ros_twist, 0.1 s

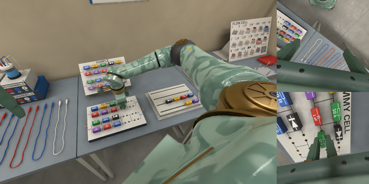R 454 -279 63, -3 -7 -100, 91 -43 1, 16. L 337 77 415, 0 0 -100, 0 100 0, 110. Base. Head -44 46. Camera 90 -55 597, 50 -48 -72, -69 -72 0

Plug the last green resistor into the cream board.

right_twist: {linear: {x: -0.006, y: -0.005, z: -0.060}, angular: {x: 0.00, y: 0.00, z: 0.00}}
right_gripper: {position: 0.000}
left_twist: {linear: {x: 0.000, y: 0.000, z: 0.000}, angular: {x: 0.00, y: 0.00, z: 0.00}}
left_gripper: {position: 0.110}
cmd_vel: {linear: {x: -0.001, y: 0.001}, angular: {z: 0.01}}
head: {pan: 0.00, tilt: 0.00}
